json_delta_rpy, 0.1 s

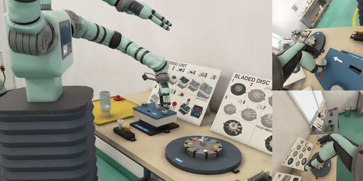R 406 -146 546, 61 66 -43, 57 -75 -33, 81, tips 13 -10 103, 18 89 104, 3 90 105. L 459 206 126, -1 -1 -100, -27 96 0, 37, tips 13 -14 104, 20 -64 105, 5 -64 105. Base. Camera 324 -1212 610, 0 96 -27, 100 -1 -2

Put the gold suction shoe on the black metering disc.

{"left": {"position": {"x": -9.8, "y": -2.1, "z": -0.1}, "rotation": {"roll": -1.0, "pitch": 1.7, "yaw": 5.8}, "grip": 0.45}}
